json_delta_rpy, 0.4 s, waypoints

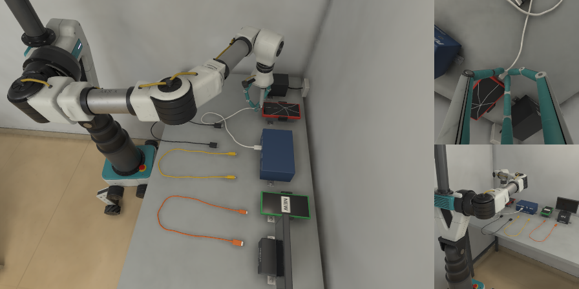R 708 -16 50, -4 1 -100, -5 100 1, 9, tips 0 -13 199, 6 6 199, -8 7 198. Base. Camera 553 -658 781, -1 54 -84, 100 -3 -3

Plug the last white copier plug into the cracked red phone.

{"arm": {"position": {"x": 5.8, "y": -1.5, "z": 0.4}, "rotation": {"roll": 0.0, "pitch": -0.1, "yaw": 0.0}, "grip": 0.00, "thumb": {"thumb_x": 0.0, "thumb_y": 9.4, "thumb_z": -3.0}, "index": {"index_x": -7.7, "index_y": -7.0, "index_z": -3.4}, "middle": {"middle_x": 6.3, "middle_y": -6.0, "middle_z": -2.7}}, "base": {"forward": 0.0, "left": 0.1, "turn_left": 0.0}}
